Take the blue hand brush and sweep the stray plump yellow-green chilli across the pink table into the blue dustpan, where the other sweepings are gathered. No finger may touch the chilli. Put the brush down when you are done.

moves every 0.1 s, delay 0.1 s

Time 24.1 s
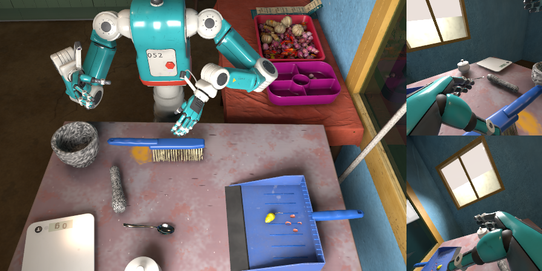C549 R439644406594511468470488405063t510492581i514569582m503570583r492570580l481569568e408691457 L481678413430572496504510599064t510508581i514431582m502430583r492430580l482433568e545678462

hold
hold
L500500500
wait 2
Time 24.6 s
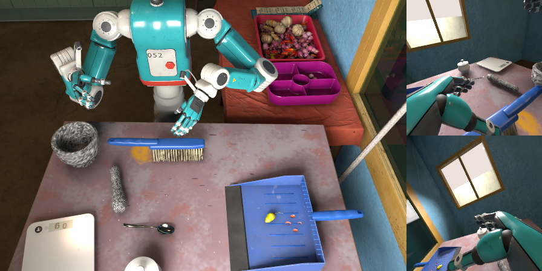C549 R439644406594511468470488405063t510492581i514569582m503570583r492570580l481569568e408691457 L481678413430572496504510599064t510508581i514431582m502430583r492430580l482433568e545678462

hold
hold
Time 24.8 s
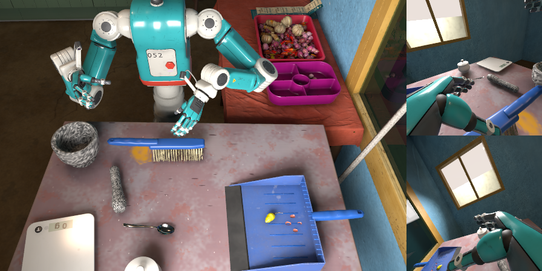C549 R439644406594511468470488405063t510492581i514569582m503570583r492570580l481569568e408691457 L481678412430572496504510599064t510508581i514431582m502430583r492430580l482433568e544678462

hold
hold
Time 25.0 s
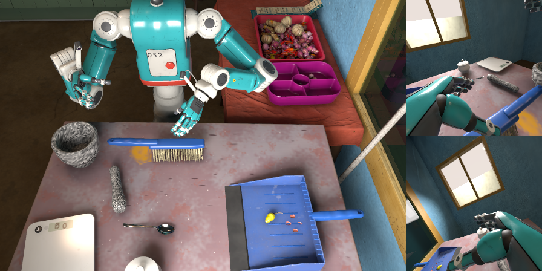C549 R439644406594511468470488405063t510492581i514569582m503570583r492570580l481569568e408691457 L481678412430572496504510599064t510508581i514431582m502430583r492430580l482433568e544678462

hold
hold
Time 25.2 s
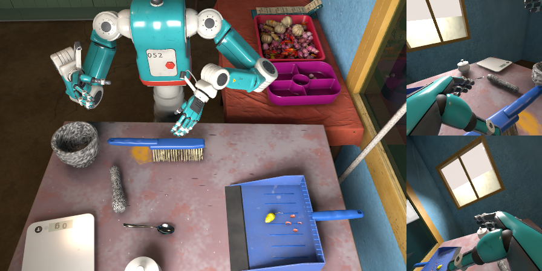C549 R439644406594511468470488405063t510492581i514569582m503570583r492570580l481569568e408691457 L481678412430572496504510599064t510508581i514431582m502430583r492430580l482433568e544678462

hold
hold
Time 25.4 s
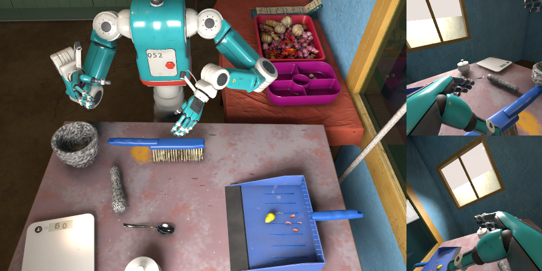C549 R439644406594511468470488405063t510492581i514569582m503570583r492570580l481569568e408691457 L481678412430572496504510599064t510508581i514431582m502430583r492430580l482433568e544678462

done
